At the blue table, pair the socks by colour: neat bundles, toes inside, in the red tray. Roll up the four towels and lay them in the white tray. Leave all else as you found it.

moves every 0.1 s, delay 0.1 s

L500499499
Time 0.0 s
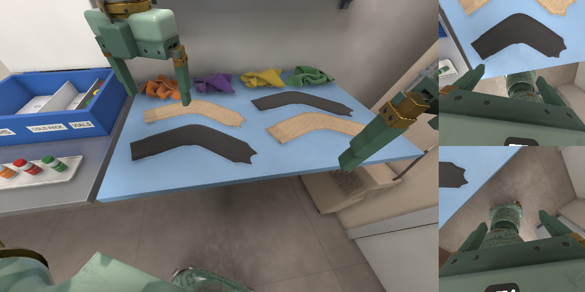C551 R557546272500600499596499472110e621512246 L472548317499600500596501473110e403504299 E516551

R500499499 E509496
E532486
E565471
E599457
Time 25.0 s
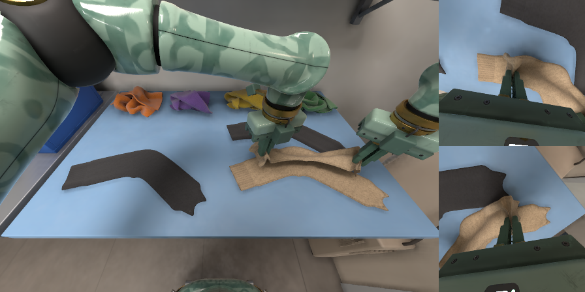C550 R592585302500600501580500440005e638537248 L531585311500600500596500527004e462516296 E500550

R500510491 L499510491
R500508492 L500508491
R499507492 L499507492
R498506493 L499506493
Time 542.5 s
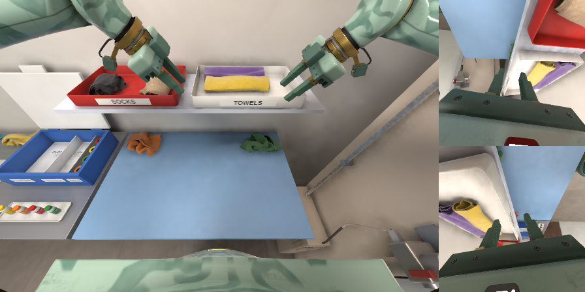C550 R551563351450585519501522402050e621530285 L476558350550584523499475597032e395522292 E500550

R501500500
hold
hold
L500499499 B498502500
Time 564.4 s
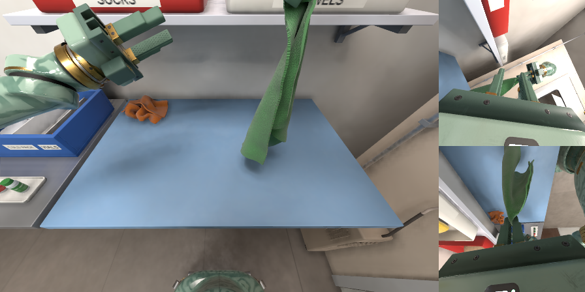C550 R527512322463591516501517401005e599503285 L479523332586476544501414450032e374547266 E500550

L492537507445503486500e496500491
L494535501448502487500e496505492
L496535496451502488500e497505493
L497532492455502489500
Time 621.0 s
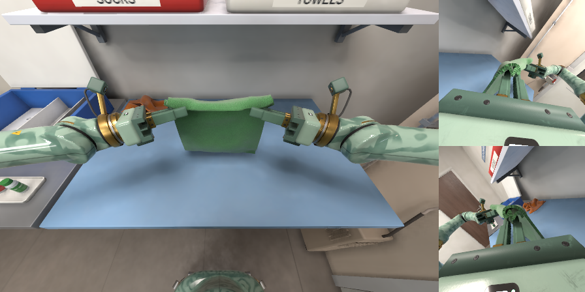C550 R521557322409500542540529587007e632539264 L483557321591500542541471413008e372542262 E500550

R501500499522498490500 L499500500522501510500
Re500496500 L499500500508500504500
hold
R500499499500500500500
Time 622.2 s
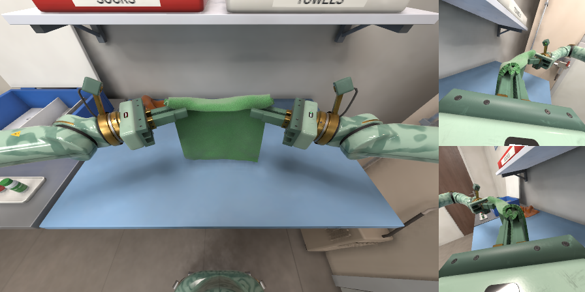C550 R521557321408500540540500592007e632539264 L483557321591500541541500409008e372542262 E500550

hold
hold
hold
hold
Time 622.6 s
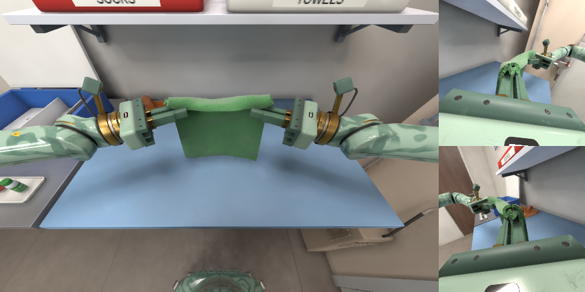C550 R521557321408500540540500592007e632539264 L483557321591500541541500409008e372542262 E500550

hold
hold
hold
hold
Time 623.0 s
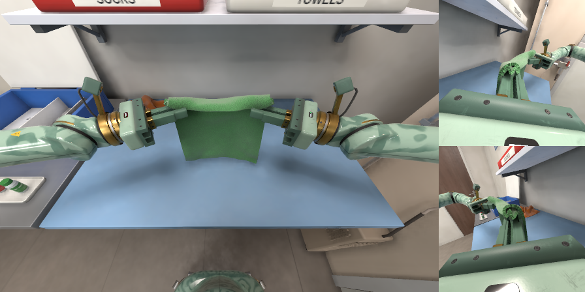C550 R521557322408500540540500592007e632539264 L483557321591500541541500409008e372542262 E500550

hold
hold
hold
hold
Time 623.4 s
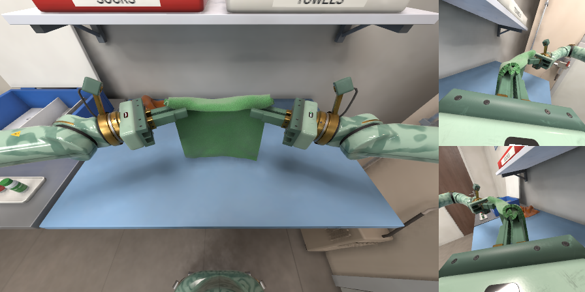C550 R521557321408500540540500592007e632539264 L483557321591500541541500409008e372542262 E500550

hold
hold
hold
hold
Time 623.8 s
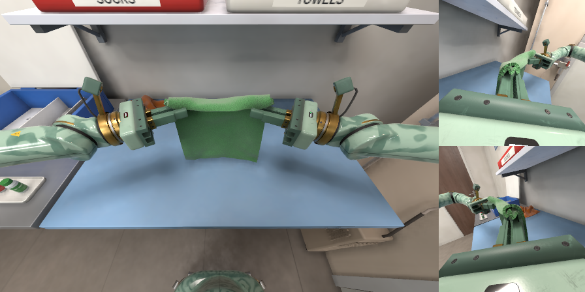C550 R521557321408500540540500592007e632539264 L483557321591500541541500409008e372542262 E500550

hold
hold
hold
hold
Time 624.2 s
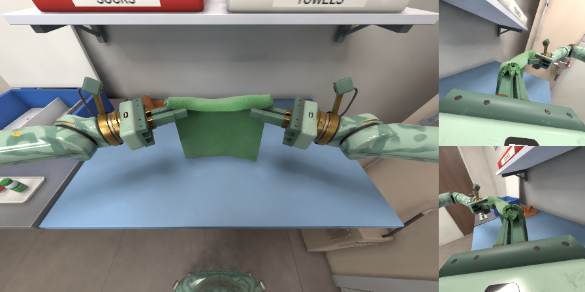C550 R521557321408500540540500592007e632539264 L483557321591500541541500409008e372542262 E500550

hold
hold
hold
R499498499516499493500 L500498498516501507500
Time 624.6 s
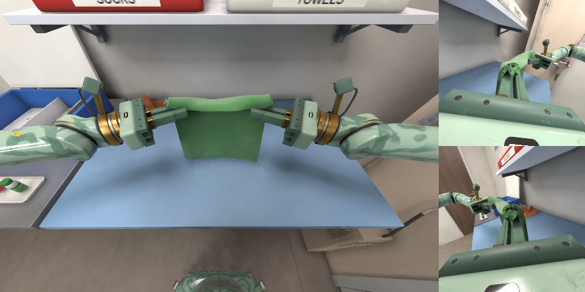C550 R521557321408500540540500592007e632539264 L483557321591500541541500409008e372542262 E500550

R498496499532498486500 L502496498531503514500
R499497499538498484500 L501497498538503516500e502497502
R500498499539498484500 L501499499539502516500
R501500499539498485500 L500499499539502515500
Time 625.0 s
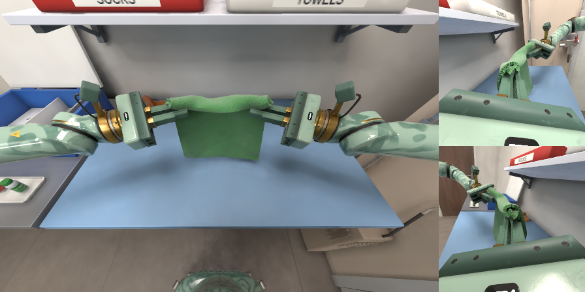C550 R521557321407500537535462586007e632540265 L483557321593500538535538414008e373542263 E500550

R501500500539498485500 L500499499538502515500
R500500500538499485500 L500499499539501515500
R500499499538499485500e501504499 L499500499539500514500
R500499499539500486500 L499500499538500514500
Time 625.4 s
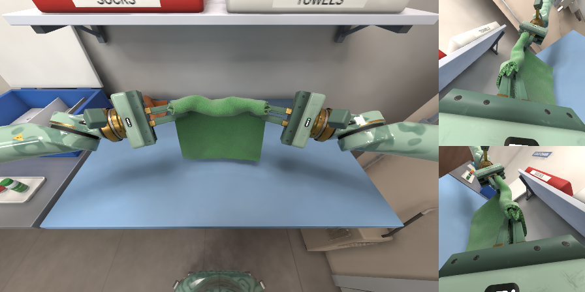C550 R521557321406500535516412544006e632542265 L484557321594500535516588456007e373543263 E500550

R500499499539500486500 L500499499538500514500e500505499
R501499499539500486500 L500499499539500514500
R501499499539500486500 L500499499539499514500
R500500500538500486500 L500500500539499514500
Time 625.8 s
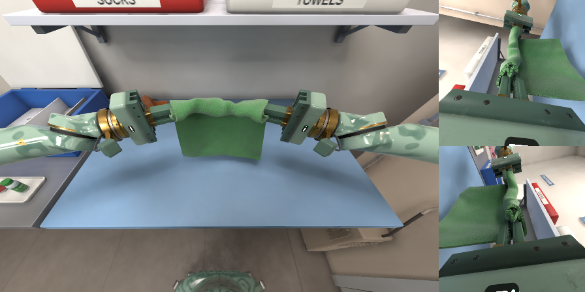C550 R521557321406500534496401488006e632545264 L483557321594500535496599511007e372546263 E500550

R500500500538500486500 L500500500539500514500
R500499499539500486500 L500499499539500514500
R501499499539500486500 L500499499538500514500
R500499499539500486500e501503499 L500500499538500514500
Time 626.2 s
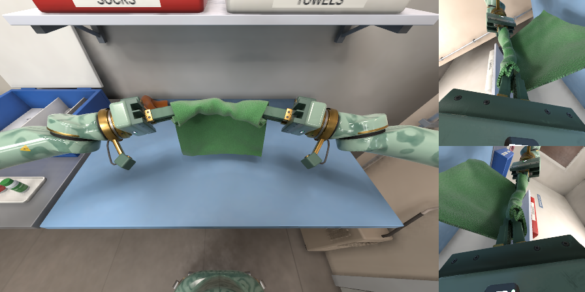C550 R521557321406500534477426437006e632549263 L483557321594500535476575562007e372550262 E500550

R500499500538500486500 L500500499539500514500
R500499500539500486490 L500500499539500514500
R500500499539500486500 L500499499539499514500
R500500499539501486500 L500499499539499514500
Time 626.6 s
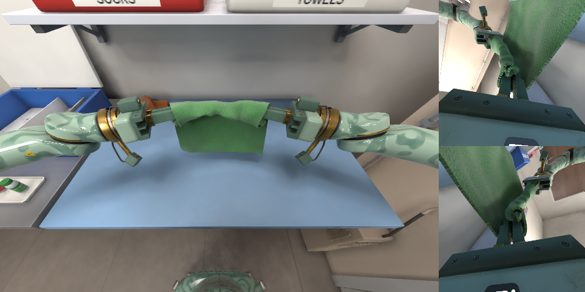C550 R521556321406500534468470410006e633550263 L483557321594500535467531589007e372553261 E500550

R500499499539501486500 L500500499539500514500e500502499
R500499500539500485500 L500500500538500514500
R500499500538500485500 L500499500539500514500
R500500499538502485500 L500500500539498515500
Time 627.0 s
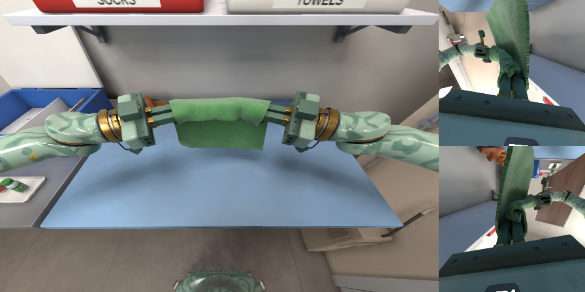C550 R521557322406500534468538413005e632554262 L483557321594500535467463587007e373555261 E500550

R500500499538503485500 L500500499538496515500
R500499499538503485500 L500499499538496515500
R500499499538504484500 L499499500538496516500
R500499500538504484500 L500500500538496517500
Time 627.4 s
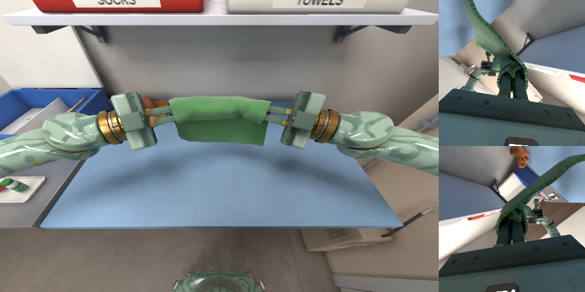C550 R521557321408500538479584449005e632556262 L483557321592500540478416550006e373557260 E500550

R500499499538503483500 L500500499537497517500
R501500499538502483500 L500500499537498517500
R501499500538501483500 L500500499537499517500
R500499500537501482500 L500499500537500517490
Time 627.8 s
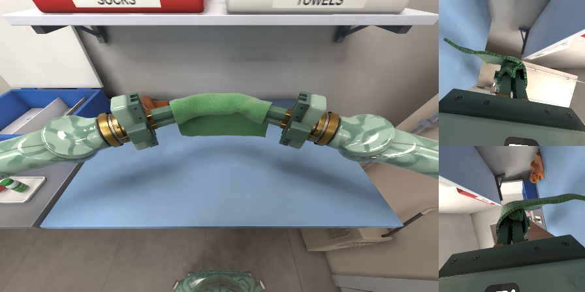C550 R521557321409500542502600504005e633556261 L483557321590500543501400497006e372555260 E500550

R500500499534501483500 L499499500535500516500
R501499499522500490500 L499500499522500511500
L499500499
R501500500501500499500
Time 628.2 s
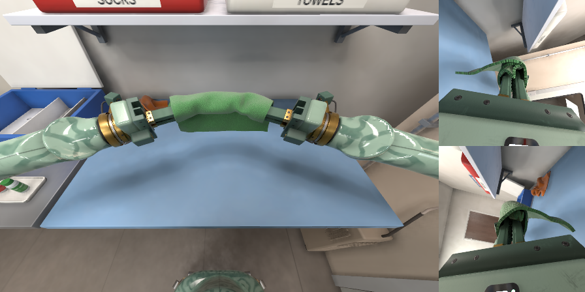C550 R521557321409500542519589542005e633556261 L484557321590500543519411459005e373556260 E500550

hold
hold
hold
hold
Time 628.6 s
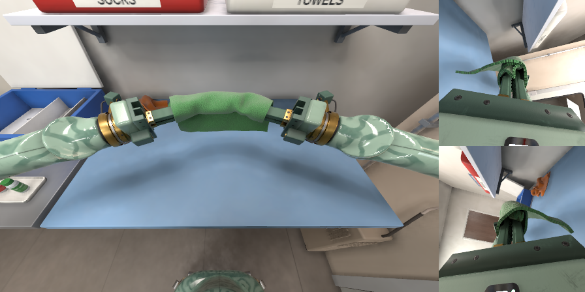C550 R521557321409501542520588542005e633555261 L483557321590500543520411459005e372556260 E500550

hold
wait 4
R501499500512501495500 L500499499513499506500
R502499500524501490500 L500500500526499511500
R502500499529501487500 L499500500530500514500e501510498
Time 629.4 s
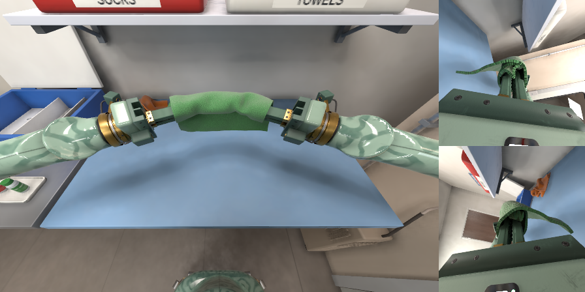C550 R521557322409500542522585548005e633555261 L484557321590500543522414453005e372555260 E500550

R501500499528501487500e500513497 L499500500529500514500e500513498
R501498499525500489500e498518496 L499499499526499512500
R501500500520501490500e498515496 L499500499521499510500e499502500
R500499500519501491500e501494502 L500499499519499509500e498495501
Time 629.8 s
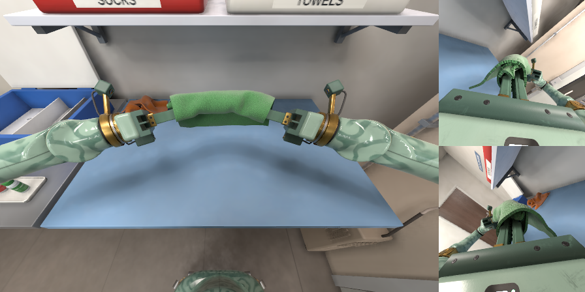C550 R521557321409499542535554576005e632560260 L484557321590500543536446424005e373559260 E500550

R500499500517501492500e504470506 L499500500517500508500e499481503
R501499499515500493500 L498499500515500507500e498478502
R502499499514500493500 L498499500514500507500
R501500499514500493500 L499500499514500507500
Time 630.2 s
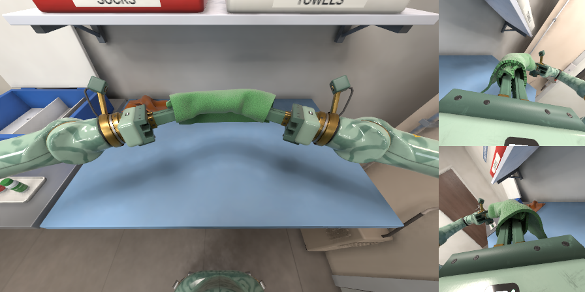C550 R521556321410499543541529587005e633554261 L484557321590499543541471413005e372553261 E500550

R501499499517500492500 L499499499517500508500
R501500499523500489500 L499499499523500511500
R501499499528500487500 L500499500528500513500
R500499499529500486500 L500500500530499514500
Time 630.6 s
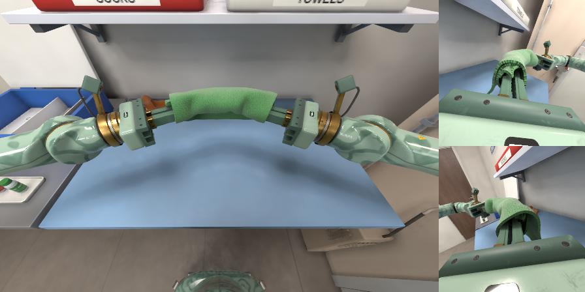C550 R521556321409499542542506591005e633553261 L483556321590499543542495410005e372552260 E500550

R500500499529500486500 L499500500530499514500
R500500499529500486500 L499499500530500514500
R500502499523497490500 L500501500523503510500
R501505500512492496500e499480506 L500505500511508504500e501479506
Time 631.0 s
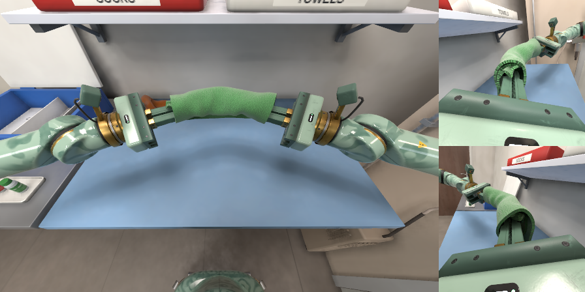C550 R521556321409500542538459583003e633553261 L484556321590500543539542418003e372554260 E500550

R501513499503488498500e497477509 L498513499503511502500e503476509
R501526497499488496500e495482511 L499525497499511504500
R500536496498490494500 L499535497498510506500
R500539496498491492500 L500539497498508508500
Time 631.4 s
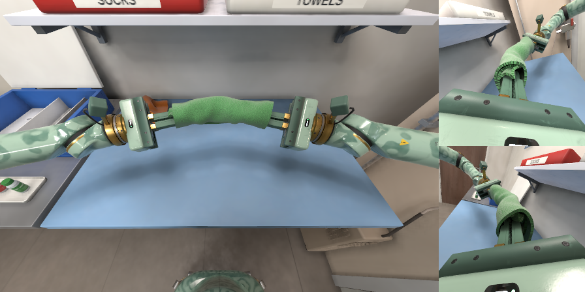C550 R522563321404501529523445580003e632547265 L483563321595501530524556421003e373547264 E500550

R500540498498493489500 L500540497498507510500
R500539500498494487500 L500538500497506512500
R500535504497496486500 L500535504497504514500
R499529509497498484500 L501530509497502516500
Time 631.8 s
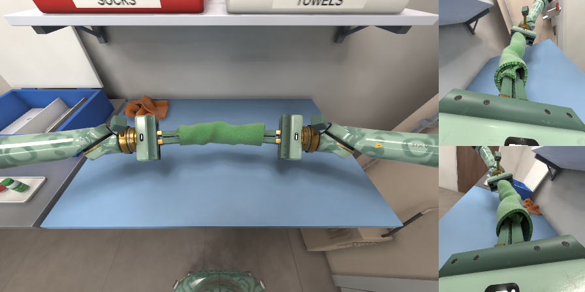C550 R522580320403515518507445583003e629545271 L483580320597515519508556417003e376545269 E500550

R499526515497500483500e480470524 L500527515497500517500e519470524
R500527521498500483500e475469527 L499527522497499518500
R500527526498500483500e470472528 L499527527497499517500
R500526530497500484500e464474529 L500526530497500516500e536475530
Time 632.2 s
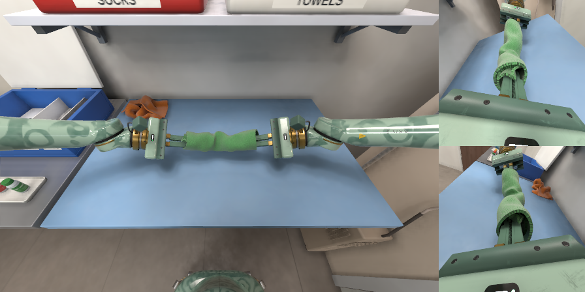C550 R521592326408537515493449585003e621535280 L483592326591538516494552415003e384535279 E500550

R500523529498501486500e464479526 L500522529498500514500e536480527
R500519526499501489500 L500519526499500511500e531486521
R499514520499501492500 L500514520499499508500
R499509514499500494500 L501509514500500505500
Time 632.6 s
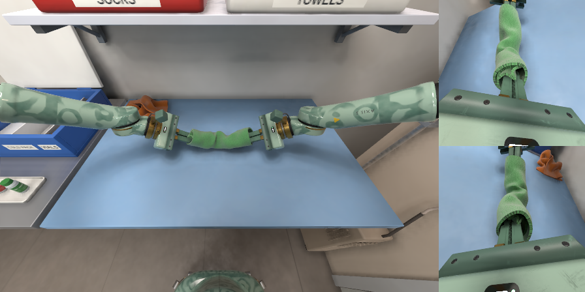C550 R522603338418555513483454587003e607527291 L483603338582555514484546413003e398527290 E500550

R500505508 L500505508500500503500
hold
R500500500 L500500499500500501500
hold
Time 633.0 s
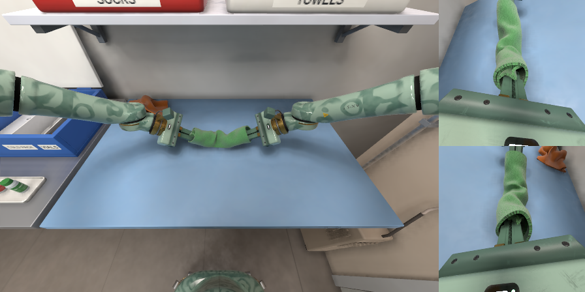C550 R521606343421560513481456588003e602526294 L483606342579559514482545413003e403526293 E500550

R500499499500500499500
hold
hold
L500499500500500500510
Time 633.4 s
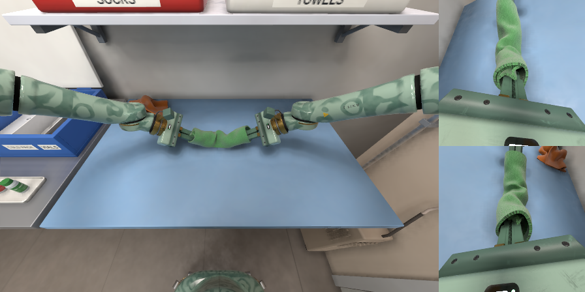C550 R521605343421560513481456588003e601526294 L483606342579560514481545413003e403526293 E500550

L500499500500500500507
hold
hold
hold
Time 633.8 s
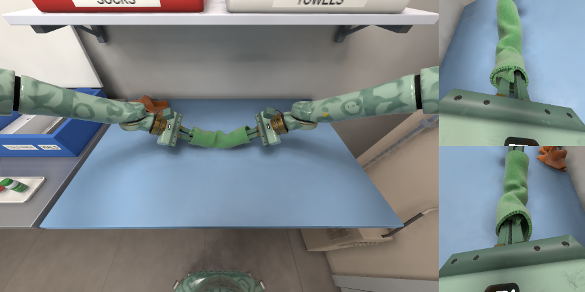C550 R521605343421560513481456588003e601526294 L483606342579560514482545413010e403526293 E500550

L498499499
L495498498
L490496497
L486495497
L482494496
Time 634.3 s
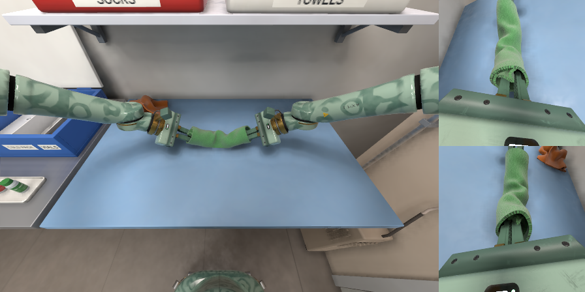C550 R521605343421560513481456588003e601526294 L481605342579560514481545413010e401525292 E500550

L479492496
L477491495
L476491495
L477492496
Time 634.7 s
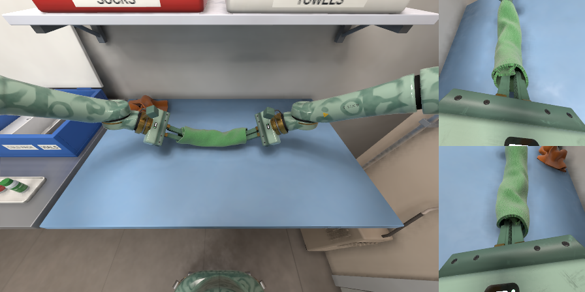C550 R521605343421560513481456588003e601526294 L472602340579560514482545413010e396523287 E500550

L481493496
L488496497
hold
hold
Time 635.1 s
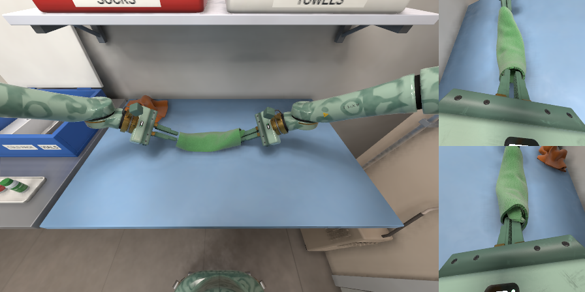C550 R521605343421560513481456588003e601526294 L465599339579560514482545413010e391521283 E500550

hold
hold
L501492502495491496500
L503485504489482492503
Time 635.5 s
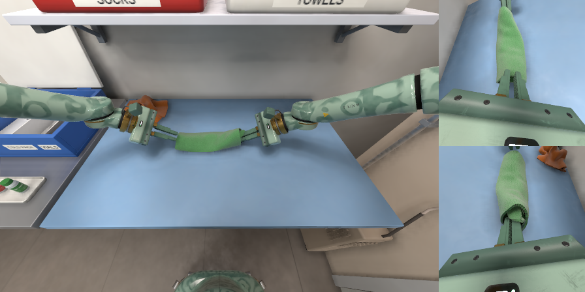C550 R521605343421560513481456588003e601526294 L465599339579560514483544412010e391521283 E500550

L504484505484476489500
L505486507482473488505
L504489508479470487500
L504491508477469485504
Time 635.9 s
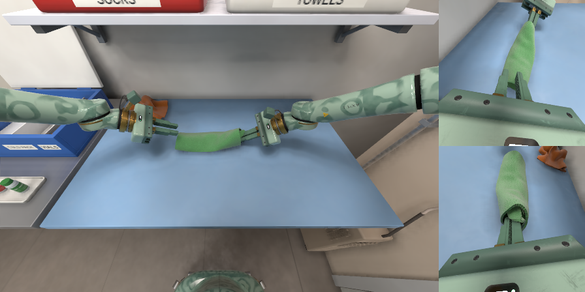C550 R521605343421560513481456588003e601526294 L466593342579552531522521405016e388521279 E500550

L503492507475468484500
L502494506473468484506
L502494506472468485500
L502495505471468485507
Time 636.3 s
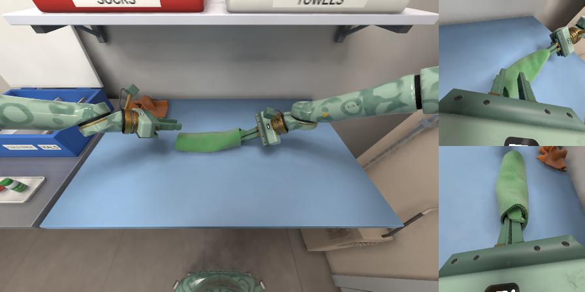C550 R521605343421560513481456588003e601526294 L468590345572550548564478427026e385523277 E500550

L502497503470468485500
L501499502469468486509
L502501500469468487500
L503503499469469489510
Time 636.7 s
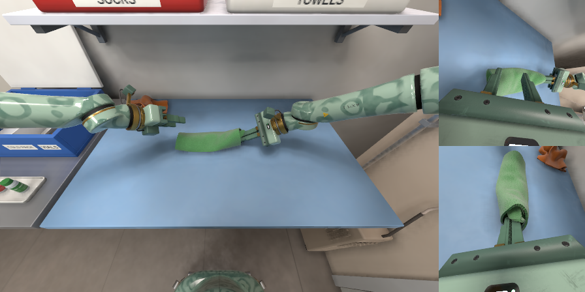C550 R521605343421560513481456588003e601526294 L468589347559560554578440481042e384526277 E500550

L502504497469469490500
L502504496470469491511
L503505494470470492500
L504506493471471493512
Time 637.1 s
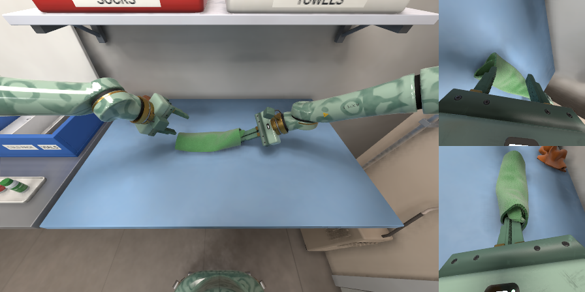C550 R521605343421560513481456588003e601526294 L469591346546574548566434537063e388525281 E500550

L505505492472472494500
L505505492472473495514
L505504491474474496500e516494511
L504503491476476496515
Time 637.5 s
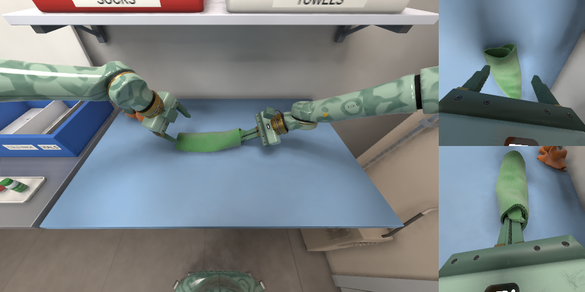C550 R521605343421560513481456588003e601526294 L471594343536589528529460587089e394524286 E500550

L504502492478479497500
L504502494481483497500
L502501496489490499500
L500500498496496500500
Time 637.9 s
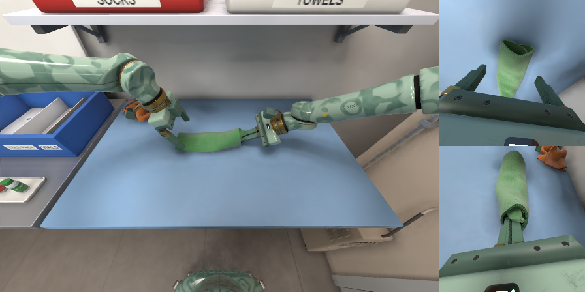C550 R521606343421560513481456588003e601526294 L473595341534593512503486599104e400524290 E500550

L500499499
hold
L501501500
L503510502498501500500
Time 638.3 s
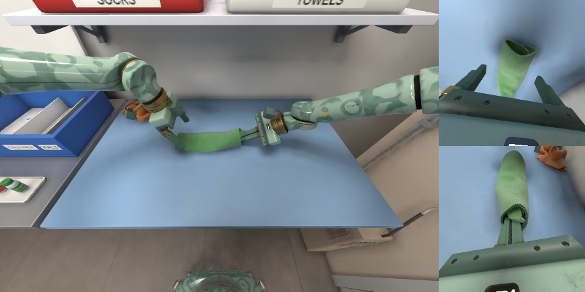C550 R521606343421560513481456588003e601526294 L473595340534594510499490599104e400524291 E500550

L506519504496501500500
L508524506496500500500
L509523506496500499503
L509523505496500499500
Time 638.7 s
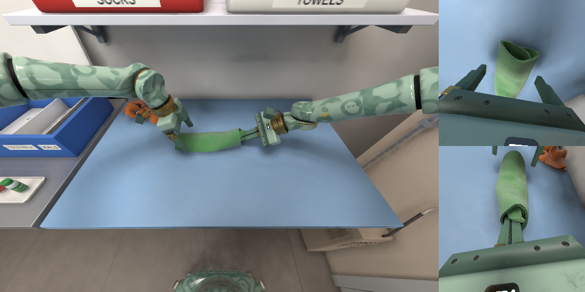C550 R521606343421560513481456588003e601526294 L475604342534594505500495600104e404528294 E500550

L508522505496500500500
L505514503
hold
hold
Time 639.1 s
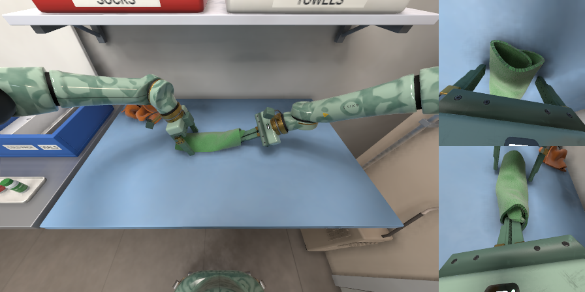C550 R521606343421560513481456588003e601526294 L478611344534594500500500600107e409534298 E500550

L500499499500500500481
hold
hold
hold
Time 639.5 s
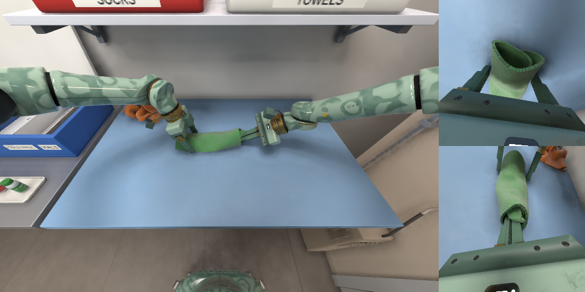C550 R521606343421560513481456588003e601526294 L478611344534594500500500600088e409534298 E500550

L500499499500500500490
L500499500500500500490
L500499500500500500492
hold
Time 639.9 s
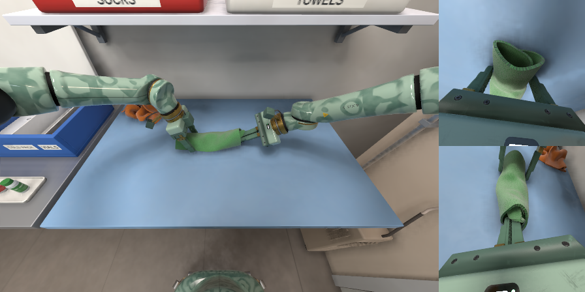C550 R521606343421560513481456588003e601526294 L478611344534594500500500600078e409534298 E500550

L500500499
hold
L500500499501500500490
L500499499501500500490
L499499500500500500492
